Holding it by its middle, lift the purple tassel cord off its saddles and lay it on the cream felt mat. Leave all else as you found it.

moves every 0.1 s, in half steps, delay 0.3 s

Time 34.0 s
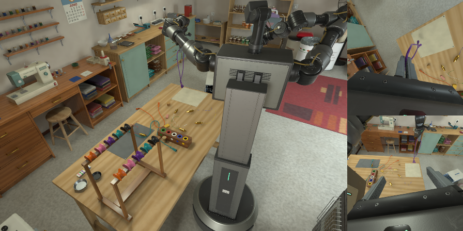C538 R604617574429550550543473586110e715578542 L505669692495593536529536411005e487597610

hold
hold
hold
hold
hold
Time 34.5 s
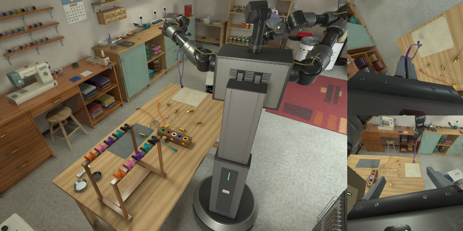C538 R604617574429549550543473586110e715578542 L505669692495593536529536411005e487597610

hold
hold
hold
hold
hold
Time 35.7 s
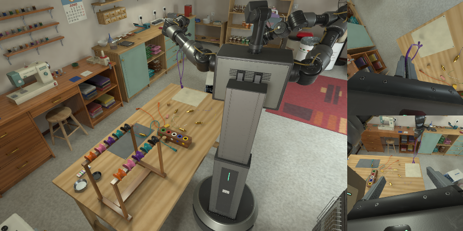C538 R604617574429549550543473586110e715578542 L505671692495593536530536412005e487598610

L511558477501484493500
L516558463501482493500
L520550455500482491500
L525542450500482491500
L528540448498482492500
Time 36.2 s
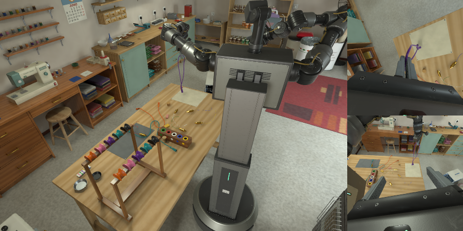C538 R604617574429550550543473586110e715578542 L506682689495593537541535416005e484604610

L532542451498482492500
L535546454498482492500
L537550457500482491500
L541550460500482491500
L542548464500480491500
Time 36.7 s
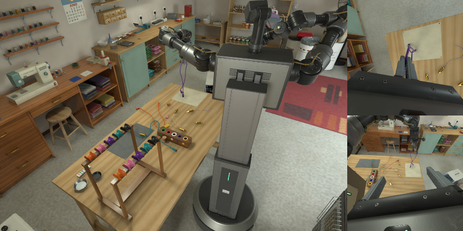C538 R604617574429550550543473586110e715578542 L514694676496593536557531424005e479611607

L545550465498480492500
L546550466498482492500
L548550470500482491500
L549550472500482491500e528520520
L548550474500480491500e533516522
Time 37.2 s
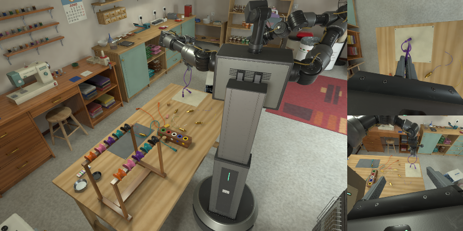C538 R604617574429550550543473586110e715578542 L523705668497594535570527434005e481616610

L549552476500480491500e536522524
L551552482500480491500
L550554489500480491500
L549554500500482491500
L544556512500480491500
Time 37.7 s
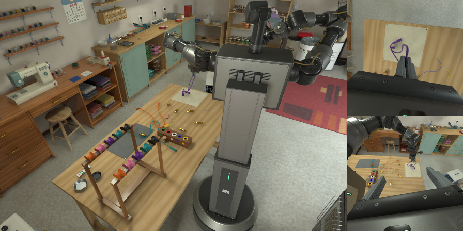C538 R604617574429550550543473586110e715578542 L535718662498594535581522446005e489622615

L540558523502480490500
L533554535502480490500
L528552544502480490500
L520548550503480492500
L511546555503480492500
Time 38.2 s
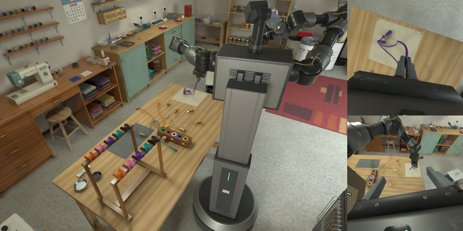C538 R604617574429550550543473586110e715578542 L545730665499594535590516459005e498629619

L504546558501480493500
L500546560501480493500
L495546558503480492500
L487546555503480492500
L475548550503478492500
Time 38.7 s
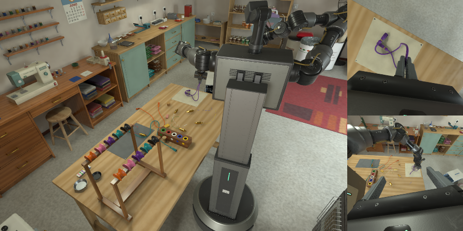C538 R604617574429550550543473586110e715578542 L548743679500594535597509476005e510640622

L470548544501478493500
L460550533502478495500
L451550524502480495500
L444550512502480495500
L442548504501480493500
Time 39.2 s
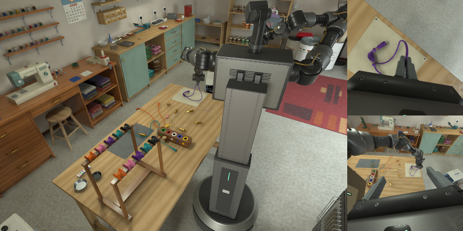C538 R604617574429550550543473586110e715578542 L543754690499593536600503493005e520652621

L440544496501478493500
L438544492501478493500
L439540490502480495500
L446536489502482495500
L454530487500484496500
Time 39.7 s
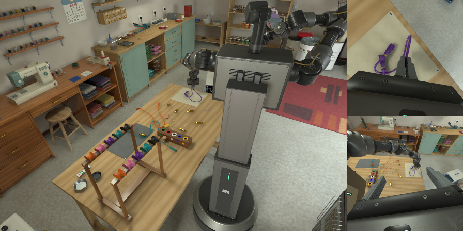C538 R604617574429550550543473586110e715578542 L529766691498593536599498511005e520662617

L461524488500486496500
L471518492501490497500
L479512494502494499500
L488506497500496500500
hold
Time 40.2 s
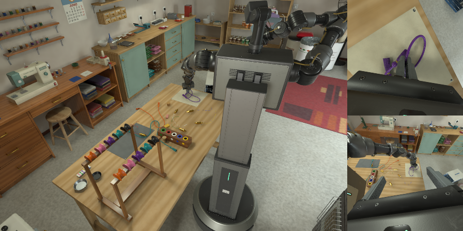C538 R604617574429550550543473586110e715578542 L518773688497593536597494523005e518669614

L496506497
hold
hold
hold
hold
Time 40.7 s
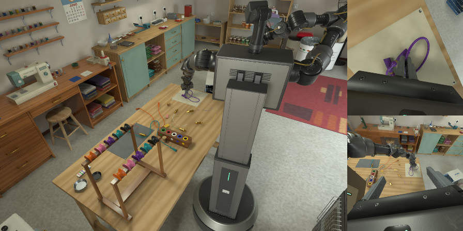C538 R604617574429549550543473586110e715578542 L517773688496593536597494525005e518669613

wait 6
L501500497500500500540
L500492496500500500540
L499478489500500500540e456462510
L502460486500500500540
L503436474500500500540
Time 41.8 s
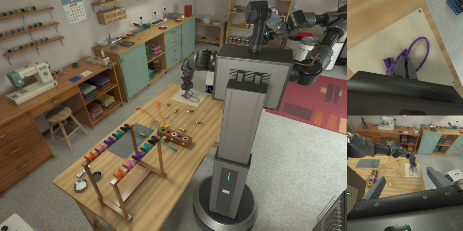C538 R604617574429549550543473586110e715578542 L517773688496593536597494525005e518669613

L504418467499500498540
L503400461499502498540
L505396460499502498530
L504400462
L504414467
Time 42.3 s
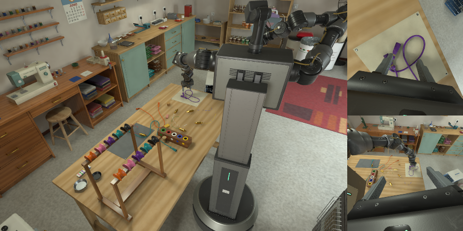C538 R604617574429549550543473586110e715578542 L518758682497593536597494525077e498652615

L501436475
L503456483498500501500
L503476492
hold
hold
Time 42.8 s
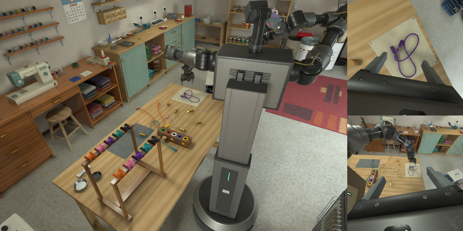C538 R604617574429549550543473586110e715578542 L518739674497593537597494524093e485640611

hold
hold
L499500498
hold
hold
